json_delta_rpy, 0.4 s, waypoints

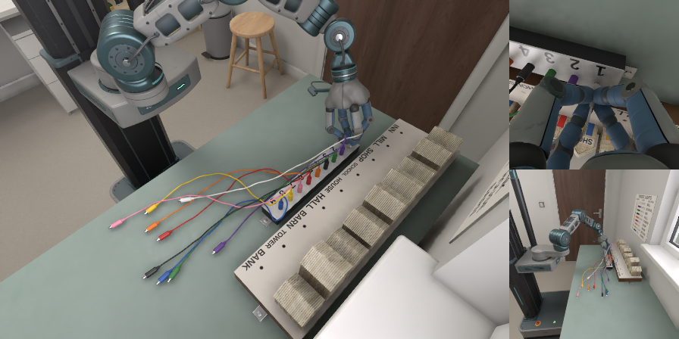R 642 288 803, 44 -18 -88, 60 79 13, 5, tips 0 -12 153, 10 0 153, 0 12 154, -14 0 156. Camera 841 -270 1404, -43 41 -80, 74 68 -5

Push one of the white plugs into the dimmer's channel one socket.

{"arm": {"position": {"x": 0.2, "y": -0.6, "z": -14.3}, "rotation": {"roll": -0.1, "pitch": 0.3, "yaw": 0.1}, "grip": 0.00, "thumb": {"thumb_x": 0.0, "thumb_y": 13.5, "thumb_z": -7.8}, "index": {"index_x": -22.5, "index_y": 0.0, "index_z": -15.7}, "middle": {"middle_x": 0.0, "middle_y": -25.0, "middle_z": -17.0}, "ring": {"ring_x": 29.1, "ring_y": 0.0, "ring_z": -20.0}}}
